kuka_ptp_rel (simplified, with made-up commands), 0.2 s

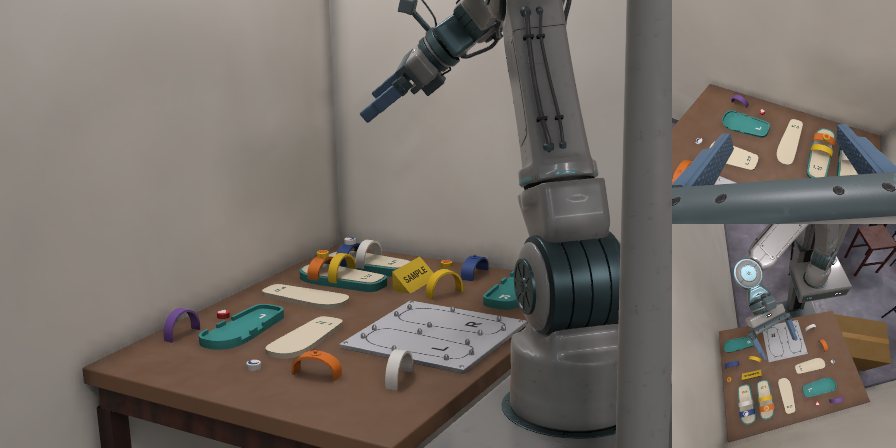R joints 46 22 -9 87 59 65 78, 547 -360 358, 75 24 -62, 38 -92 10, 110. Torso joints 485. Base. Camera -406 1165 665, 54 -79 -27, -83 -55 -5

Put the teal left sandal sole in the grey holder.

PTP_REL {A1 -4.04, A2 7.59, A3 -1.51, A4 -7.39, A5 -1.62, A6 4.31, A7 -4.01}
